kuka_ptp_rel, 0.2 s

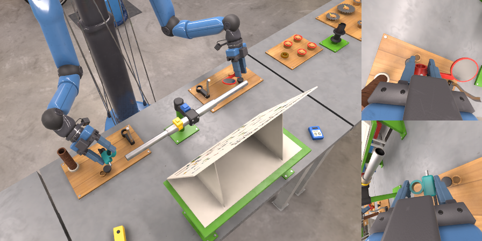R joints 29 8 100 42 -81 -5, 578 -322 110, 65 39 -65, -11 -80 -59, 58. L joints 24 12 102 15 -90 -8, 564 371 93, 47 -7 -88, 18 -97 17, 32. Torso joints 759. Base. Camera 1190 -371 973, -52 33 -79, 60 80 -6

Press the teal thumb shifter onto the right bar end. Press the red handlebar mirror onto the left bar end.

R: PTP_REL {A1 0.85, A2 1.84, A3 -3.06, A4 3.97, A5 -0.50, A6 2.61}
R: GRIP(47.9)
L: PTP_REL {A1 1.23, A2 -0.19, A3 -0.36, A4 4.90, A5 3.08, A6 5.13}
L: GRIP(0.4)
